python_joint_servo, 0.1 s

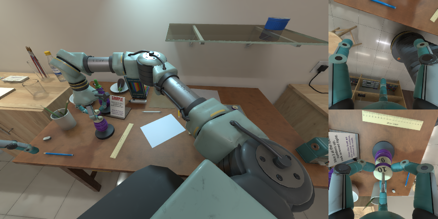R joints 96 15 -93 67 -120 111 93, 599 -78 139, 0 0 -100, -23 97 0, 39, tips 0 -28 132, 24 13 132, -24 13 132. L joints 108 41 -94 104 -114 116 -66, 480 201 210, 0 0 -100, 0 -100 0, 142, tips 0 82 147, 71 -41 147, -71 -41 147. Torso joints 257. Base. Head -41 43. Camera 89 -53 547, 55 -48 -68, -66 -75 0
right.servo_j([1.683, 0.254, -1.624, 1.166, -2.096, 1.934, 1.618])
right.gripper.move(0.039)
right.move_thumb(0.000, -0.028, 0.132)
right.move_index(0.024, 0.013, 0.132)
right.move_middle(-0.024, 0.013, 0.132)
left.servo_j([1.882, 0.714, -1.638, 1.809, -1.986, 2.020, -1.146])
left.gripper.move(0.142)
left.move_thumb(0.000, 0.082, 0.147)
left.move_index(0.071, -0.041, 0.147)
left.move_middle(-0.071, -0.041, 0.147)
torso.move(0.257)
base.move(0.000, 0.000, 0.000)
head.move(-0.719, 0.751)

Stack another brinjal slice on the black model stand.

right.servo_j([1.627, 0.260, -1.624, 1.181, -2.117, 1.883, 1.651])
right.gripper.move(0.024)
right.move_thumb(0.000, -0.025, 0.131)
right.move_index(0.020, 0.011, 0.130)
right.move_middle(-0.020, 0.012, 0.130)
left.servo_j([1.882, 0.714, -1.638, 1.810, -1.986, 2.020, -1.145])
